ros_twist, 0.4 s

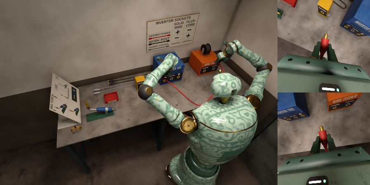R 497 -269 1182, 40 1 -92, 2 -100 -1, 23. L 498 223 1173, 36 8 -93, 24 -97 0, 23. Base. Camera -344 649 2020, 65 -18 -74, -30 -95 -3

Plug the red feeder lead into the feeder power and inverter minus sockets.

right_twist: {linear: {x: 0.003, y: 0.002, z: 0.012}, angular: {x: 0.00, y: 0.00, z: -0.04}}
right_gripper: {position: 0.000}
left_twist: {linear: {x: 0.004, y: 0.018, z: 0.017}, angular: {x: -0.02, y: 0.00, z: -0.05}}
left_gripper: {position: 0.000}
cmd_vel: {linear: {x: 0.000, y: 0.000}, angular: {z: 0.000}}
